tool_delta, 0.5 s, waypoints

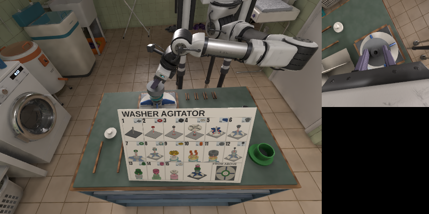R -55 436 486, -48 87 13, 25 0 97, 37. Base. Camera 627, -5 78 62, 100 7 0

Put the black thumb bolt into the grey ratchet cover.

R487491465503498494500 B500500500
